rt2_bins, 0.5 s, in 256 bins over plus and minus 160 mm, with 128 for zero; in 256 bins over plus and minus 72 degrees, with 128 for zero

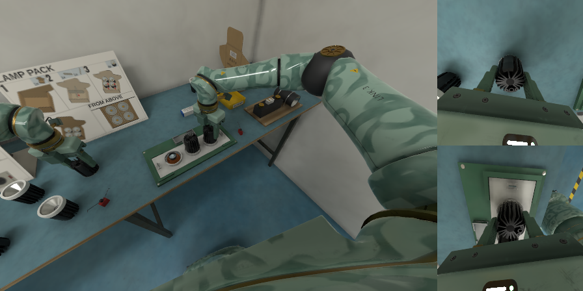R 559 -127 65, 0 0 -100, -85 -53 0, 52. L 577 346 46, 0 0 -100, -17 -98 0, 54. Base. Camera 165 -25 500, 58 -20 -79, -33 -94 0

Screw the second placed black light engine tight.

0 128 128 128 128 128 128 101 128 128 128 128 128 128 160 128 128 128
